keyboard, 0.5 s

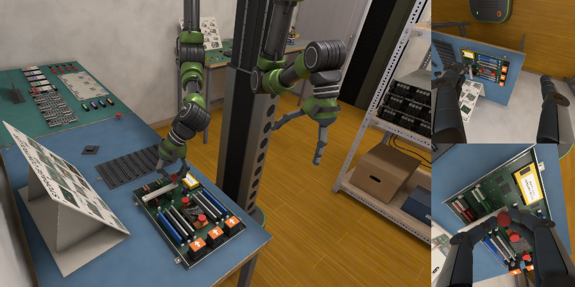R -100 611 678, 1 100 0, 95 -1 30, 15, tips 0 -17 144, 12 16 146, -12 14 146. L 254 398 611, -31 95 5, 66 25 -71, 126, tips 0 75 146, 12 -74 147, -12 -74 146. Base. Camera 702, 4 57 82, 100 -7 0

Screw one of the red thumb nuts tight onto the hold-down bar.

R> w1 e60 x14 thumb 0 2 -2 index 0 -2 -1 middle 0 -2 -1
